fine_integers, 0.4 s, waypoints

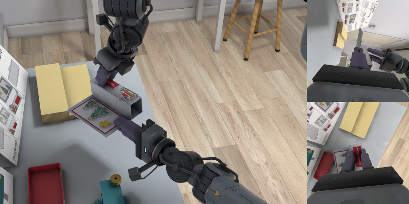R 448 -384 217, 26 -38 -89, -82 -57 1, 24. L 430 -270 151, 56 -83 0, 0 0 100, 2. Camera 550 529 911, -19 -74 -65, -97 23 2
44757,-38380,21689,25311,-13206,6052,2365,42990,-27012,15070,15207,4699,4682,173

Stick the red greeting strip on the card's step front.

44761,-38388,21708,25315,-13203,6058,3864,42991,-27013,15105,15179,4696,4675,51
